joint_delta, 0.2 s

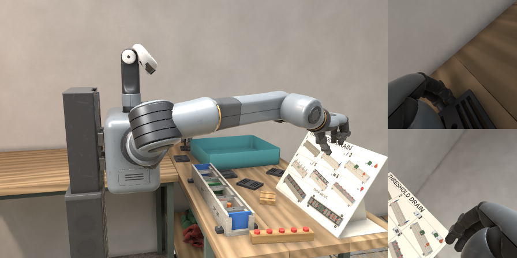R joints 52 116 -41 117 123 -24 -7, 588 -343 329, 45 22 -87, 79 37 50, 31, tips 17 23 124, 26 71 124, 6 70 124, -13 40 66. L joints 22 90 -49 60 65 -54 81, 420 829 16, 0 1 -100, -5 -100 -1, 73, tips 17 -2 124, 28 -91 125, 6 -91 124, -13 -40 60. Torso joints 586. Base. Camera 14 -1108 565, 22 95 -21, 97 -22 0

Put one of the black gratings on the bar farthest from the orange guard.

R502504496499512501489500t500500500i499499500m500500500r500500500 L493534512532514485500485t501477500i499510500m500512499r500499498 B500500500
